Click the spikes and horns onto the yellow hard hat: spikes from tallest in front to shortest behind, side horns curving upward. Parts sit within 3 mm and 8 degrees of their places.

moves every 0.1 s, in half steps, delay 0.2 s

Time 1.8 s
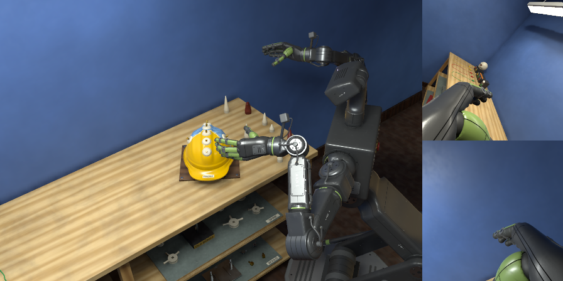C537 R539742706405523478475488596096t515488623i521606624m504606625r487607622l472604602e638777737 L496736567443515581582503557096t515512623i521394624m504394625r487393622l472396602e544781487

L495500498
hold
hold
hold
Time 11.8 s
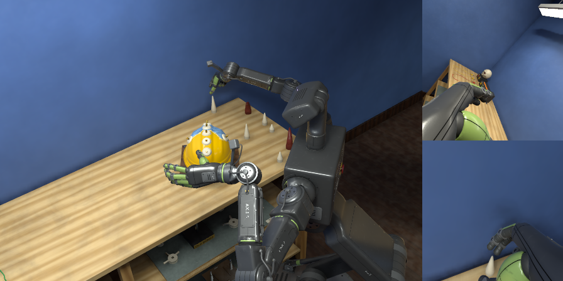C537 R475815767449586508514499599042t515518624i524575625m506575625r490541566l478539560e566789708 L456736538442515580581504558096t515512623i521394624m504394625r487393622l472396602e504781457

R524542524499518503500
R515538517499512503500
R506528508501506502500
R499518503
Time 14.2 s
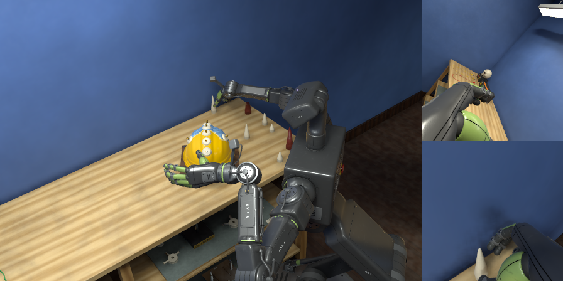C537 R475843775448584516530501596042t515518624i524575625m506575625r490541566l478539560e558799705 L455736538442515580581504558096t515512623i521394624m504394625r487393622l472396602e504781457

R489516501
R494506501t500505500i500495500m500495500
Rt500504500i500495500m500495500
Rt500504500i500495500m500495500
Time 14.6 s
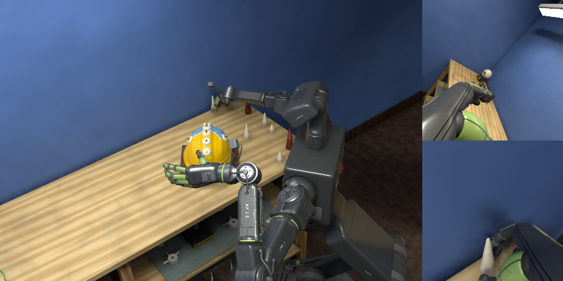C537 R472849776448584516530500596034t515522624i524571625m506571625r490541566l478539560e554801703 L455736538442515580581504558096t515512623i521394624m504394625r487393622l472396602e504781457

Rt500504500i500495500m500495500
Rt500505500i500495500m500495500
R502498499t500505500i500495500m500495500
Rt500500499i500495500m500500499
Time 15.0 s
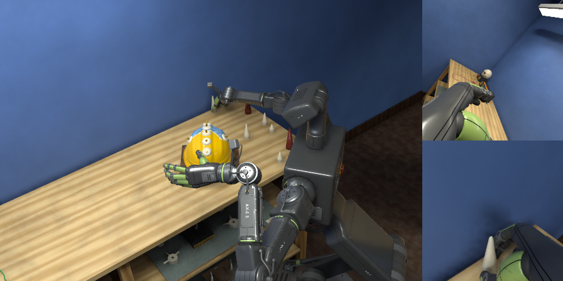C537 R472849776448584516530500596026t515526625i524566625m506566626r490541566l478539560e554800703 L455736538442515580581504558096t515512623i521394624m504394625r487393622l472396602e504781457

Rt500500499i500495500
Rt500505499i500499500m500497499
Rt500511498i499498499m500494499r500500498l501500498
Ri499499499m500495499r500500497l501500497
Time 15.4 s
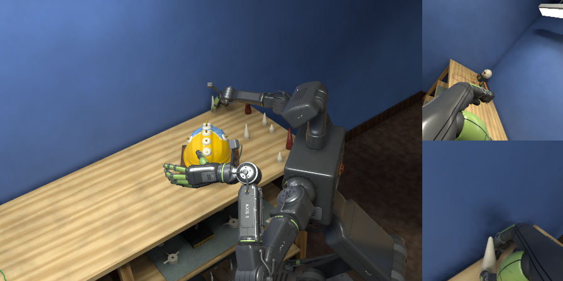C537 R472849776448584516530500595023t515525624i524561626m506565625r490541566l478539560e554801703 L455736538442515580581504558096t515512623i521394624m504394625r487393622l472396602e504781457

R502496499t501511498i499497499m500495499
R502490499m500494498r500500497l501500497
R502480499i500496499r500500497
R504466498l501500498
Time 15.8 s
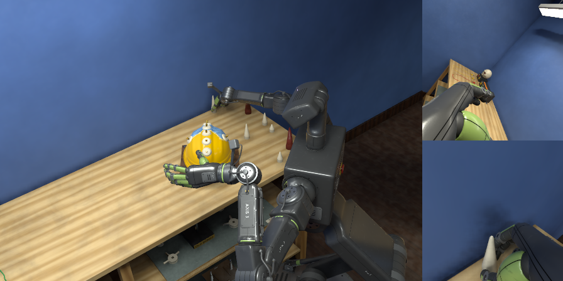C537 R472849776448584516530500596021t515528624i523562626m506564626r490540564l479539558e554800703 L455736538442515580581504558096t515512623i521394624m504394625r487393622l472396602e504781457

R505452496i499495498m500493497r500500497l500500498
R508436494t500510497l500500498
R512422492r500501497l500500498
R516414488t500511497r500501497l500501498
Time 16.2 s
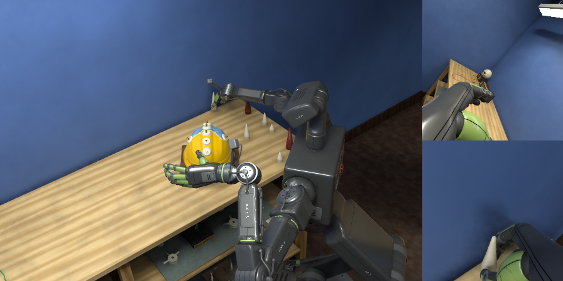C537 R472843776448584516530500595021t516528625i524562626m506564626r490540561l479539555e556798704 L455736538442515580581504558096t515512623i521394624m504394625r487393622l472396602e504781457

R518412487500502500500l500501498
R516422488r500501498
R515434489t500512497m500493497l500501499
R512450492t500513497r500501499
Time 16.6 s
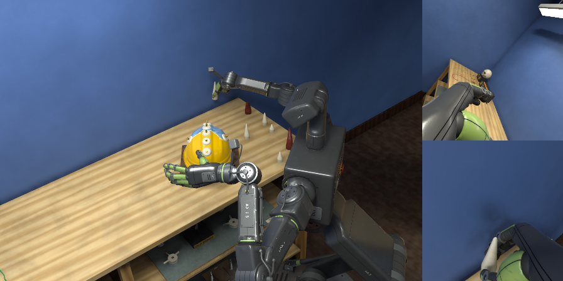C537 R476823774448584517531500595020t516528624i523562625m506564625r490541557l479540552e562790707 L456736538442515580581504558096t515512623i521394624m504394625r487393622l472396602e504781457

R507466497r499501499l500501499
R504482498
hold
R501498497
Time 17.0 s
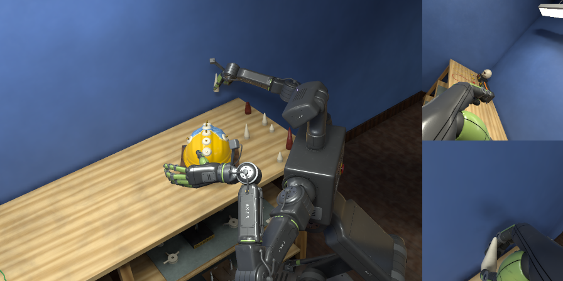C537 R478814772449584517531500595020t516528624i523562625m507564625r490542556l478541551e563788708 L456736538442515580581504558096t515512623i521394624m504394625r487393622l472396602e504781457

hold
hold
R502498499 B500507493
B501518481
B503531468
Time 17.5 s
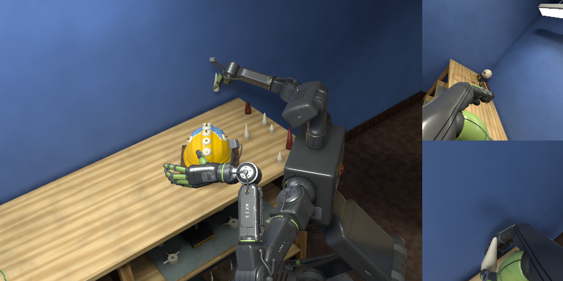C537 R479814773448584517531500595020t516528625i523562625m507564625r490542556l478542551e564788707 L455736538443515581582504557096t515512623i521394624m504394625r487393622l472396602e503781457

B504542458
B505551449
B506557443
B507559440
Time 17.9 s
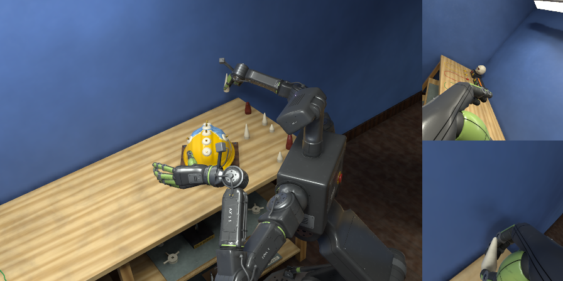C537 R496813766451584523543500590020t516528625i523562625m507564625r490542556l478542551e572788691 L443735537453515587588503547096t515512623i521394624m504394625r487393622l472396602e482781450

B507558441
Rt499512497m499492497r500501500 B506555444
B505549450
B505540459
